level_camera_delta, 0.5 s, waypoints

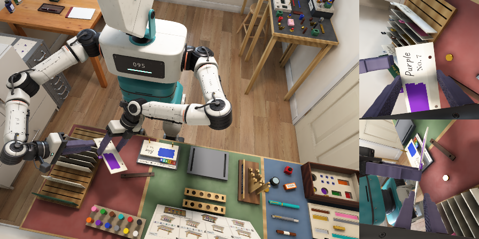R -330 825 370, 62 67 42, -54 75 -39, 20. L -254 857 365, -53 77 -35, 64 63 43, 79. Base. Camera 1032, 5 85 53, 100 -5 0

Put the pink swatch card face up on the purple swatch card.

R423542538459459528490 L596536533534455478490 B500500500
